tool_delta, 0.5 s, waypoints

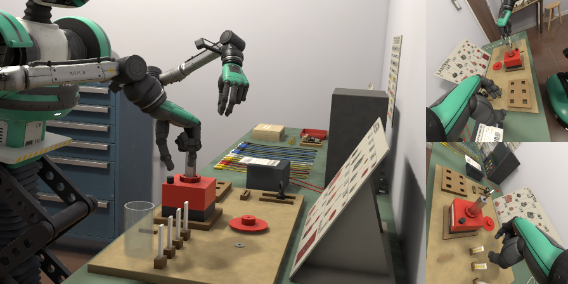R -56 257 1090, 13 99 -8, 82 -6 56, 19, tips 15 23 124, 15 71 126, 6 43 74, -10 40 66, -21 39 59. L 37 202 1535, -17 99 -5, -23 1 97, 32, tips 15 -23 124, 23 -70 126, 6 -71 126, -10 -40 66, -22 -40 60. Base. Camera 438, 1 19 98, 100 -4 0

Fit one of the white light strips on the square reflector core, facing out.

R439438542478452431501t500500500i500499500m500500500r500500500l500500499 L500500500500500500500t500500500r500500499l500500500 B500500500
